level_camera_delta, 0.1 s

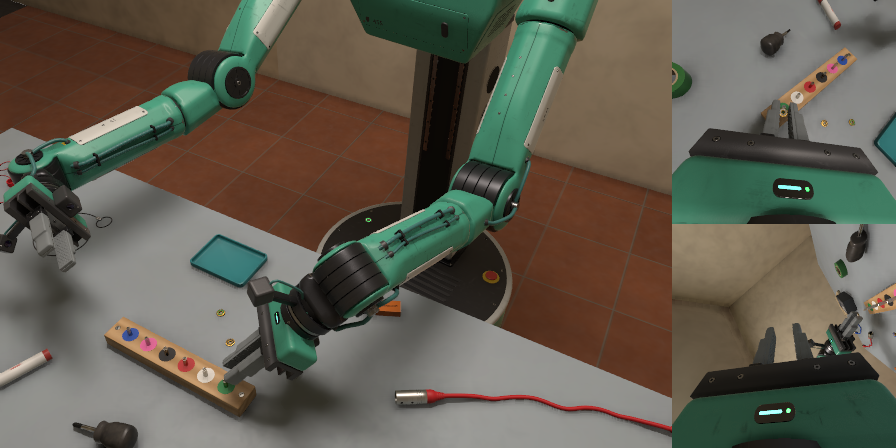R -361 551 542, 46 -11 -88, 42 90 12, 26. L -133 672 450, -72 67 -15, -20 0 98, 13. Camera 735, 0 68 74, 100 0 0

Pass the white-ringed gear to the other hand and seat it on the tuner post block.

R500500500500500500500 L489505499499499500487
